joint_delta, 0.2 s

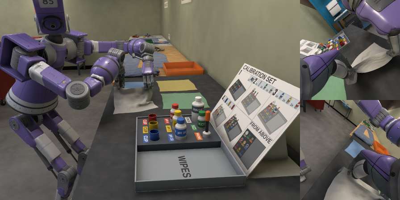R joints 91 11 -61 106 83 -84 -25, 366 122 97, 0 0 -100, -34 94 0, 0, tips 14 50 122, 18 62 124, 3 59 124, -13 58 122. L joints 107 59 -76 101 103 -62 -33, 516 175 97, 0 0 -100, -34 94 0, 0, tips 17 -52 121, 20 -65 124, 3 -57 125, -13 -57 122. Torso joints 387. Base. Camera 914 -978 480, -29 89 -36, 95 30 -3

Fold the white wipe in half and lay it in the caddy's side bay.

R492481473487476524503500t507534478i502478491m501491496 L478525498502508513467500t504469479i500520492m501512494r500500500 T501 B500500500
